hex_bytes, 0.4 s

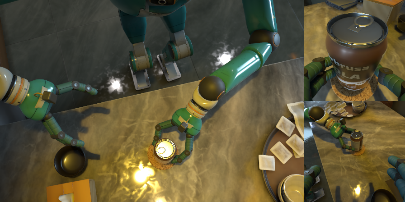R -162 647 165, 72 68 -16, -21 -1 -98, 115, tips 0 -67 146, 12 65 147, -12 65 147. L 44 852 112, -53 54 -66, -78 1 63, 58, tips 0 39 145, 12 -37 147, -12 -36 146. Camera 899, 0 95 30, 100 0 0

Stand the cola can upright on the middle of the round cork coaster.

80080080080080080016F80080080080080080080080080080080080080080080073E8009A38568006A98368006AF836
